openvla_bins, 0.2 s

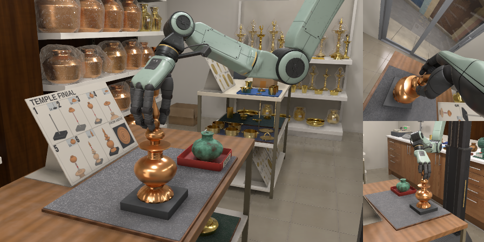R -68 -1 884, -1 96 27, -59 21 -78, 35, tips 20 29 148, 31 83 150, 8 83 150, -13 48 79. Camera 476, 1 -97 -26

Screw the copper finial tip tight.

128 128 128 130 68 112 78 128 128 128 128 128 128 128 128 128 128 128 128
